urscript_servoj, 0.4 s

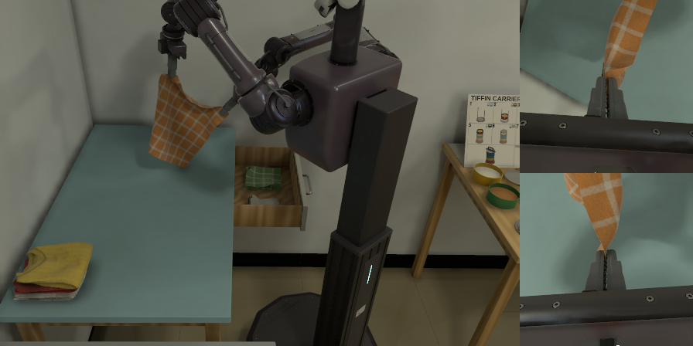R joints 100 31 -101 116 -45 -18 -60, 487 65 1099, 43 51 -75, 77 -64 0, 2. L joints 141 19 -138 80 -69 44 -141, 584 203 1242, 13 3 -99, -97 19 -12, 2. Torso joints 818. Base. Camera -686 975 1868, 60 -56 -57, -66 -75 4
servoj([1.7509, 0.5414, -1.7698, 2.0298, -0.7922, -0.3174, -1.0418]) # right
rq_move(251) # right
servoj([2.4558, 0.3369, -2.4143, 1.3915, -1.2115, 0.7620, -2.4545]) # left
rq_move(251) # left
set_torso([0.818])
set_base([0.000, 0.000, 0.0000])

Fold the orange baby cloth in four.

servoj([1.8912, 0.4024, -1.6932, 1.9208, -1.1231, -0.0048, -0.8870]) # right
rq_move(255) # right
servoj([2.4098, 0.3338, -2.4665, 1.3565, -1.1627, 0.7830, -2.5880]) # left
rq_move(255) # left
set_base([0.000, 0.000, 0.0001])
